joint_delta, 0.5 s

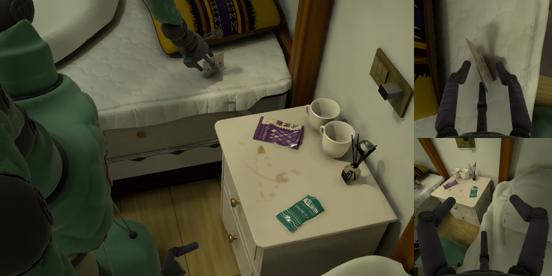R joints 74 15 43 110 83 65 -33, 334 -355 768, 86 41 -31, 51 -75 42, 102. L joints 44 52 32 66 4 -15 156, 546 525 525, 50 23 -84, 48 -88 5, 54. Torso joints 123. Camera 232 -769 1597, 16 66 -74, 97 -23 0

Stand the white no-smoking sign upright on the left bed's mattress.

L495338549646504466501500
